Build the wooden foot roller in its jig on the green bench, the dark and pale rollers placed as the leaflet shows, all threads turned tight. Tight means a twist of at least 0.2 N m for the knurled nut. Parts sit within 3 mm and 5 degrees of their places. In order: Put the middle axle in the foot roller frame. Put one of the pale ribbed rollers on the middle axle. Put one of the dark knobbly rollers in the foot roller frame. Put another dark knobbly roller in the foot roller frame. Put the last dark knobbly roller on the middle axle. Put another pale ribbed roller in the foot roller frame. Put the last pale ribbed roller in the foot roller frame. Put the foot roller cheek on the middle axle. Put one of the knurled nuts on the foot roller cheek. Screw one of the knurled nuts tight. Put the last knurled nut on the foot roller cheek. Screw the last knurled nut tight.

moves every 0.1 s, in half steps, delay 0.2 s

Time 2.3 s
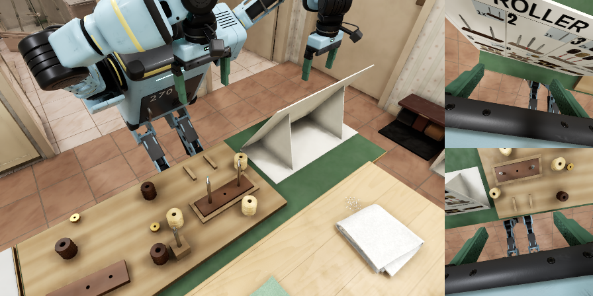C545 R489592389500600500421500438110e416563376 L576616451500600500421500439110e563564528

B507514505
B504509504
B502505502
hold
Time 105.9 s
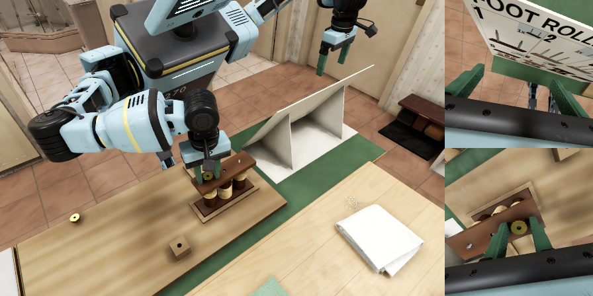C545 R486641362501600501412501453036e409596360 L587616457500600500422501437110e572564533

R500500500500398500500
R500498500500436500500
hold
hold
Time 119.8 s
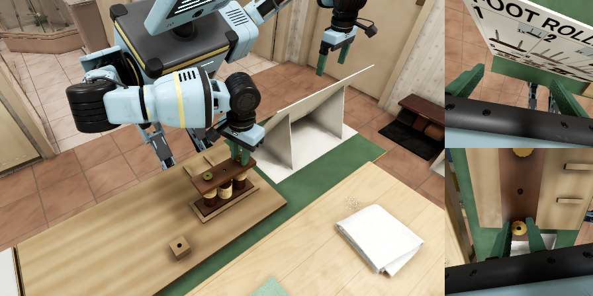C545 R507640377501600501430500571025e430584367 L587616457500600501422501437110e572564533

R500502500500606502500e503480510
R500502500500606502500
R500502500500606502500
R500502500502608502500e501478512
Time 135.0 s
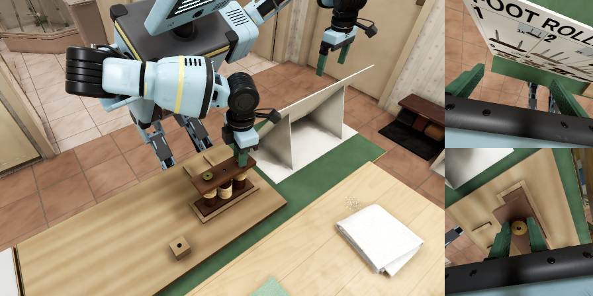C545 R508640377501600500535500406034e431569375 L587616457500600501422501437110e572564533

R500500500500494500500
R500500500500460500500
R500500500500418500500
R500500500500398500500
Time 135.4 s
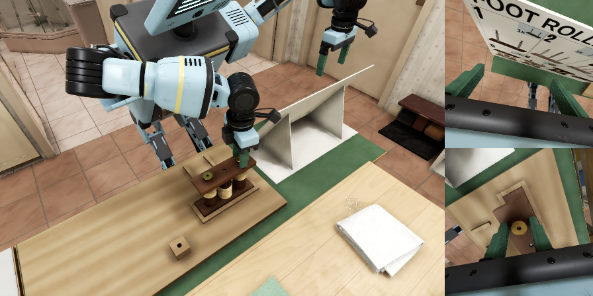C545 R508640377501600500540500408036e431569374 L587616457500600501422501437110e572564533

R500500500500394500500
R500500500500394500500e497520488
R500500500500394500500
R500500500500394500500
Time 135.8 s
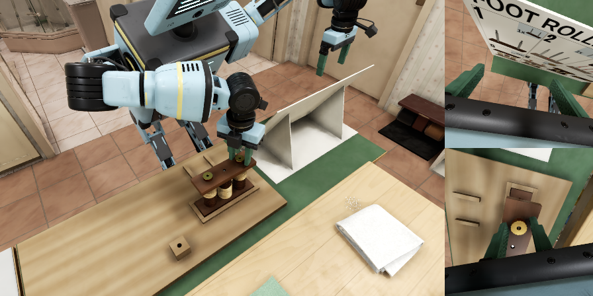C545 R507640377501600501592500462036e431575371 L587616457500600501422501437110e572564533

R500502500500394500500e499520490
R500500498500394500500
R500500500500394498500
R500500500502394500500e499516494
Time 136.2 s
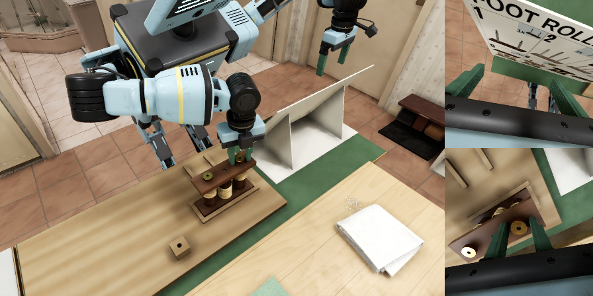C545 R507640377500600501592499540036e430579369 L587616457500600501422501437110e572564533

R500500500500394500500
R500500502500394500500
R500500500500394500500
R500500498500394498500e498514494
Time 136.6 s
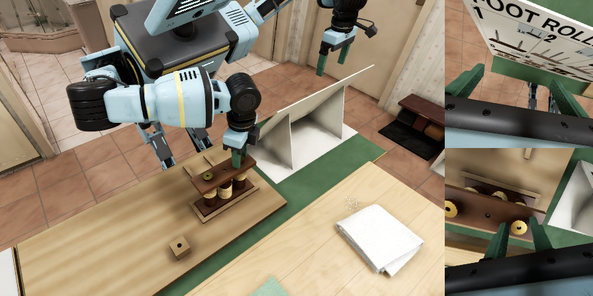C545 R507640377500600501534499594036e431583367 L587616457500600501422501437110e572564533

R500500500502394498500
R500500500500394500500
R500502500500394500500
R500500500500394500500e502510498
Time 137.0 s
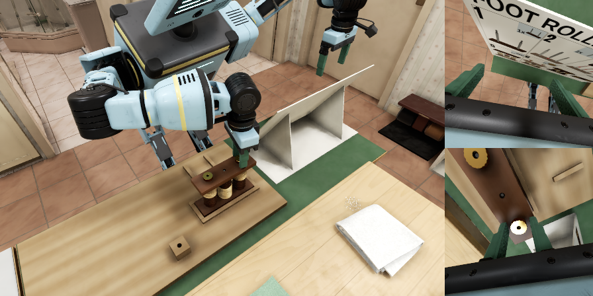C545 R507640377500600501455499589036e431587366 L587616457500600500422501437110e572564533

R500500500500394500500
R500500500500394500500
R500500500500394500500e502510498
R500500500500394500500
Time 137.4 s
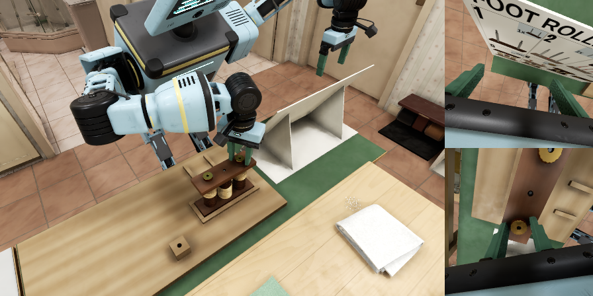C545 R507640377500600501404500530036e431590365 L587616457500600501422501437110e572564533

R500500500500398500500
R500500500500434500500
R500500500500476500500
hold
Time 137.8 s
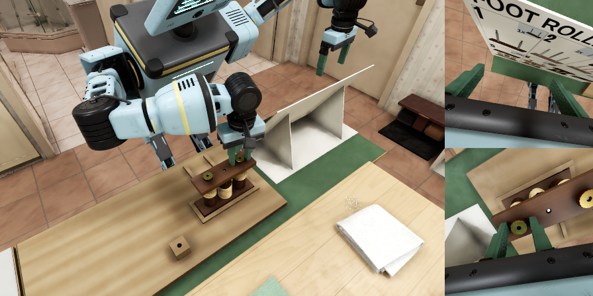C545 R507640377500600500410500456036e432593364 L587616457500600501422501437110e572564533

R500502500500500500464
hold
hold
R500500500
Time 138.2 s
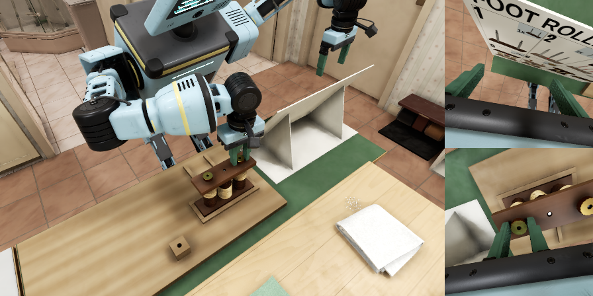C545 R507640377500600500413500451026e432593364 L587616457500600501422501437110e572564533

R500500500500506500500
R500500500500542500500e500490502
R500500500500582500500
R500500500500600500500
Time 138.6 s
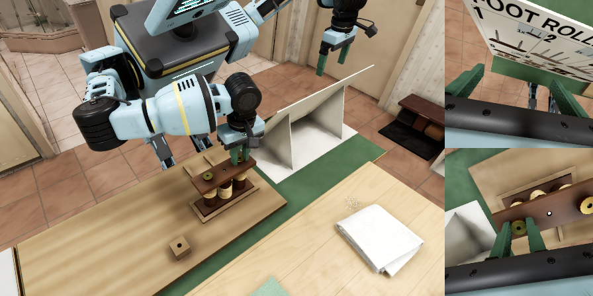C545 R507640377500600500410500457025e432593364 L587616457500600501422501437110e572564533

R500500500500606500500
R500500500500606500500e498484504
R500500500500606500500
R500500500500606500500
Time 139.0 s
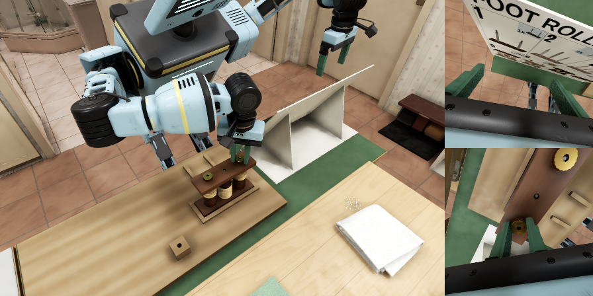C545 R507640377500600500405500531025e431591365 L587616457500600501422501437110e572564533

R500500500500606500500e498484504
R500500500500606502500
R500500500500606502500
R500500500500606500500e499482506
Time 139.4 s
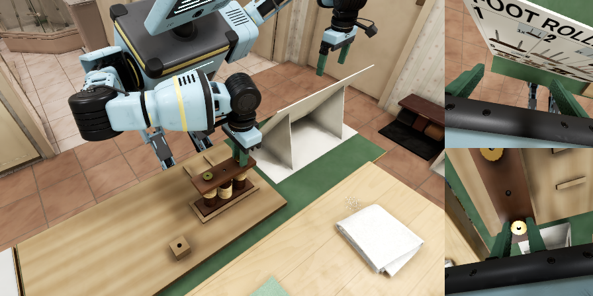C545 R507640377500600501457499590025e431588366 L587616457500600500422501437110e572564533

R500500500500606500500
R500500500500606500500
R500500500500606500500
R500500500500606500500e499478508
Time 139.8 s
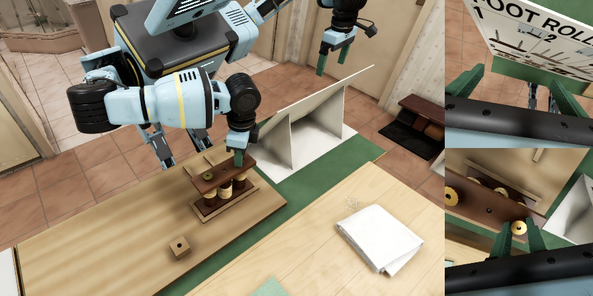C545 R507641377500600501535499594025e431584367 L587616457500600501422501437110e572564533

R500500500500606500500
R500500500500606500500
R500500500500606500500
R500500500502606502500e501476512
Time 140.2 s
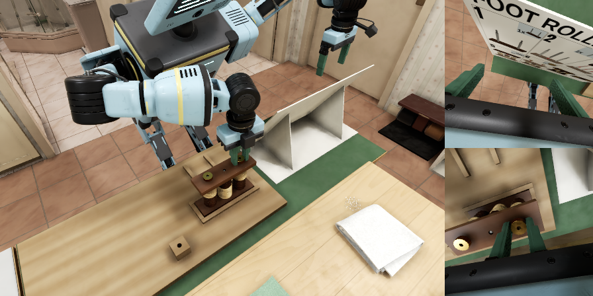C545 R507641377501600501592499539025e430580368 L587616457500600501422501437110e572564533

R500500500502606502500
R500500500500606502500
R500500500500606502500
R500500500500606502500
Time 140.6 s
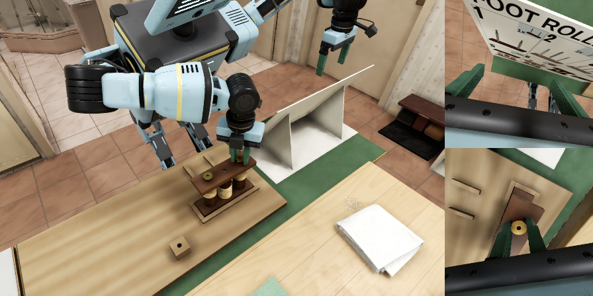C545 R507641377501600501592499461025e430575371 L587616457500600501422501437110e572564533

R500500500500602502500
R500500500500566502500
hold
R500500500500504500500
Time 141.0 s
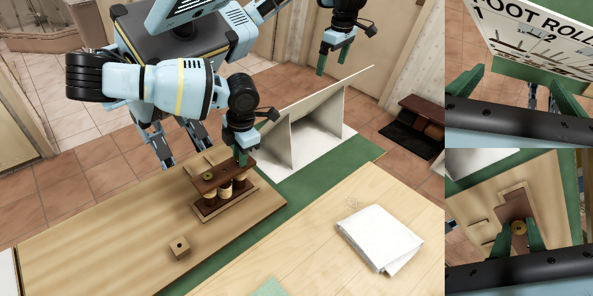C545 R507641377501600500540500408025e431571373 L587616457500600501422501437110e572564533

hold
hold
R500500500500500500511
hold
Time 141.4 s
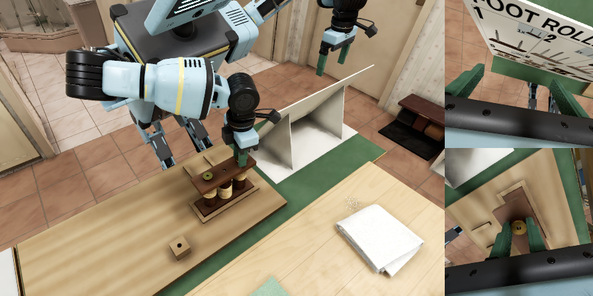C545 R507641377501600500535500407025e431570374 L587616457500600501422501437110e572564533

hold
hold
R500500500500494500500
R500500500500460500500e500504498
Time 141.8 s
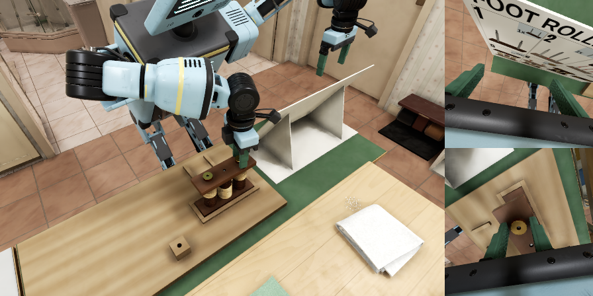C545 R507641377501600500535500406036e431570374 L587616457500600501422501437110e572564533

R500500500500422500500
R500500500500402500500
R500500500500398500500
R500500500500398500500
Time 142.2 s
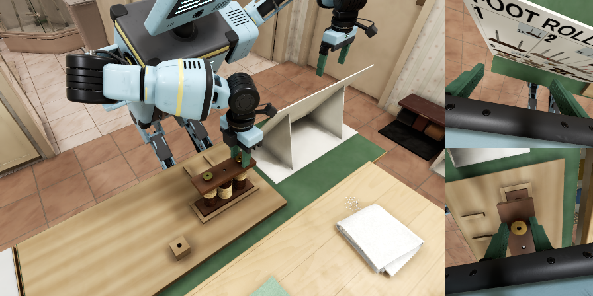C545 R507641377501600500569500428036e431572373 L587616457500600501422501437110e572564533

R500500500500398500500e497518490
R500500500502400500500
R500500500502400498500
R500500498500398498500
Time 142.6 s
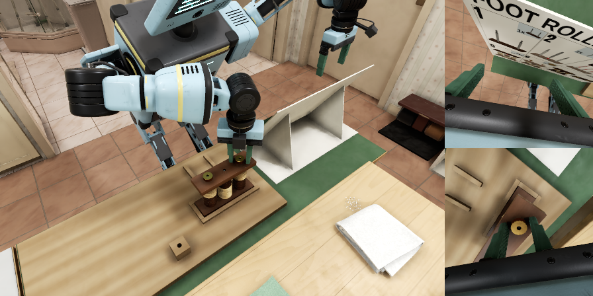C545 R507641377500600501600500497036e430577370 L587616457500600501422501437110e572564533

R500500500500398500500e501514494
R500500500500398500500
R500500500500398498500
R500502500500400498500
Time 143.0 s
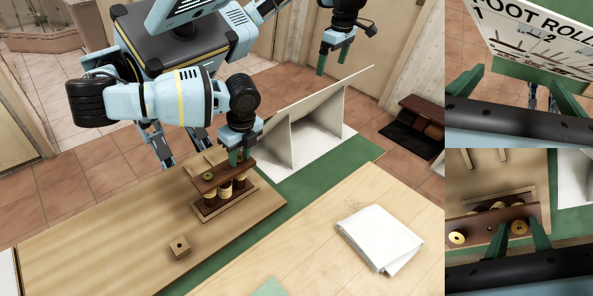C545 R507640377500600502574499567036e430581368 L587616457500600501422501437110e572564533

R500500500500400500500e502514496
R500500500500398500500
R500500500500398500500
R500500500500398498500e498510496
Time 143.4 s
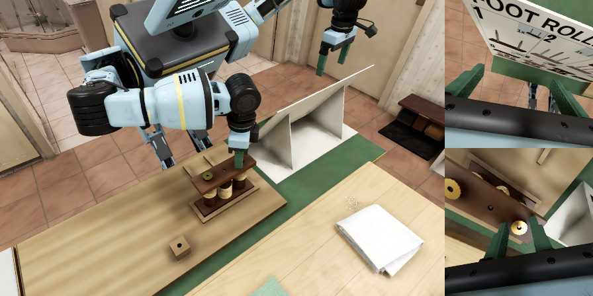C545 R507640377500600501506499600036e431585366 L587616457500600501422501437110e572564533

R500500500500398498500
R500500500500398500500
R500500500500400500500
R500500500500400500500e502510498
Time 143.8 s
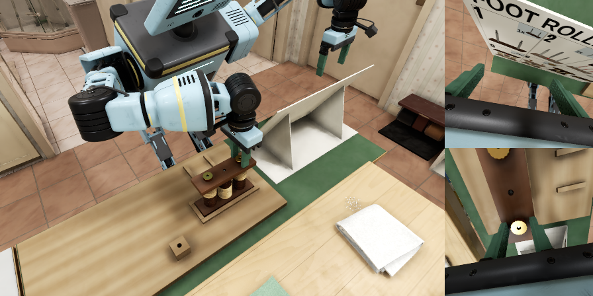C545 R507640377500600501434500575036e431588366 L587616457500600501422501437110e572564533

R500500500500398500500
R500500500500398500500
R500502500500400500500
R500500500500400500500e498506498
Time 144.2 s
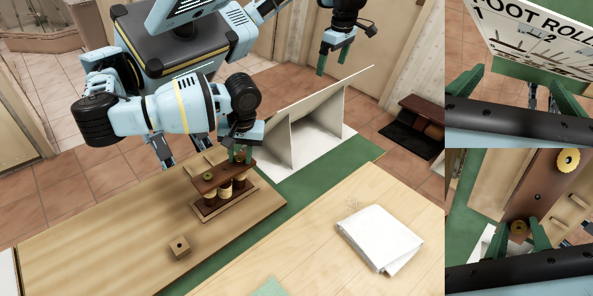C545 R507640377500600500400500508036e431591365 L587616457500600501422501437110e572564533

R500500500500398500500
R500500500500398500500
R500500500500398500500
R500500500500398500500e498506498
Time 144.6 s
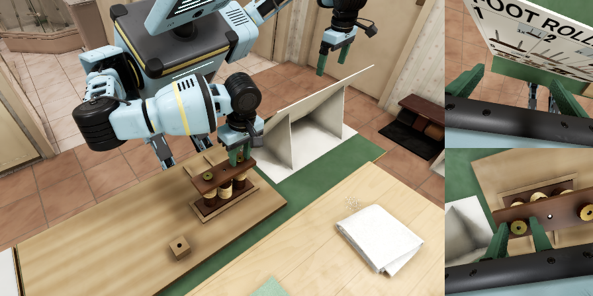C545 R507640377500600500423500436036e432593364 L587616457500600500422501437110e572564533

R500500500500404500500
R500500500500438500500
R500502500500476500500
R500500500
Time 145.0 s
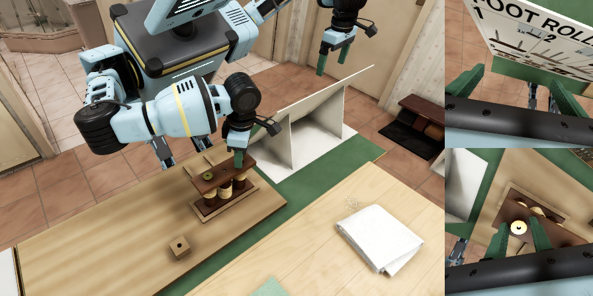C545 R507640377500600500484500401036e432595364 L587616457500600501422501437110e572564533

R500500500500500500464
hold
hold
hold
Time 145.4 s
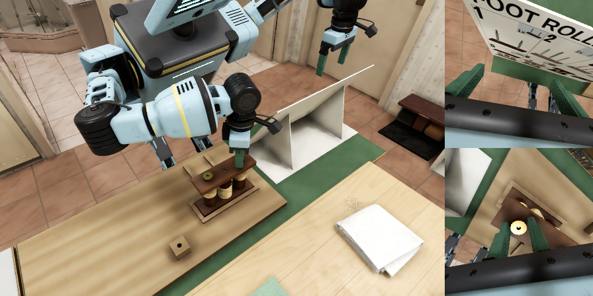C545 R507641377500600500489500401025e432596364 L587616457500600501422501437110e572564533

R500500500500506500500
R500500500500542500500
R500500500500582500500
R500500500500602500500e496486502
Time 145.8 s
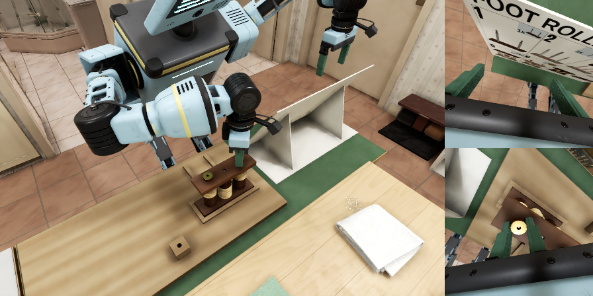C545 R507641377500600500483500401024e432596364 L587616457500600501422501437110e572564533

R500500500500606500500
R500500500500606500500
R500500500500606500500
R500500500500606500500e496486502
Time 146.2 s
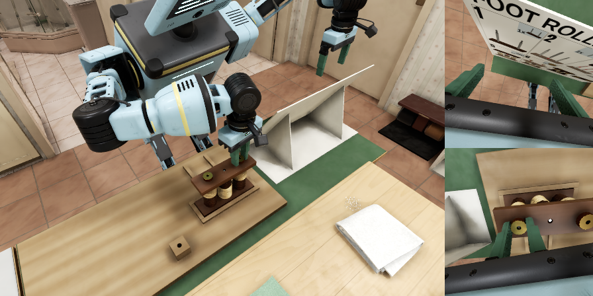C545 R507641377500600500420500440024e431594364 L587616457500600500422501437110e572564533

R500500500500606500500
R500500500500606502500
R500500500500606502500
R500500500500606500500e496482504
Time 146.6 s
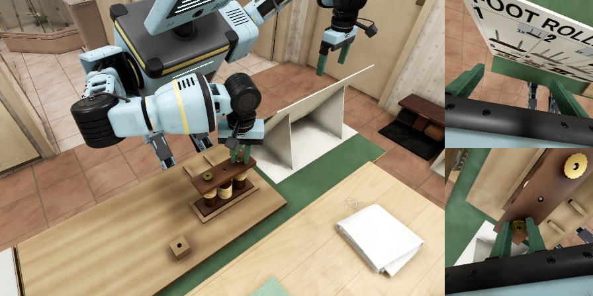C545 R507641377500600500401500516024e431591365 L587616457500600501422501437110e572564533

R500500500500606500500
R500500500500606502500
R500500500500606502500
R500500500502606500500e499480506
